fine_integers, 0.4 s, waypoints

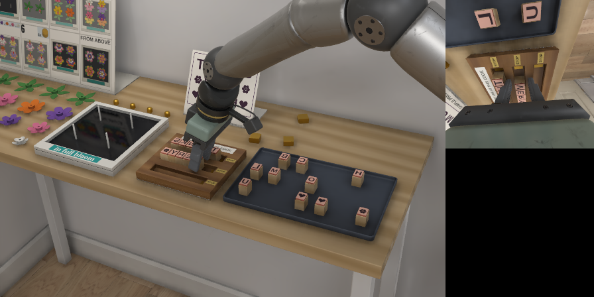R 720 -130 36, 29 0 -96, 1 100 0, 35. Base. Camera 204 720 705, 40 -74 -55, -89 -45 -4
71989,-12954,3642,134,28450,-16,3495,0,0,0

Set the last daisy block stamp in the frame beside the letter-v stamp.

71790,-12969,5041,129,28449,-22,3495,-1,12,0
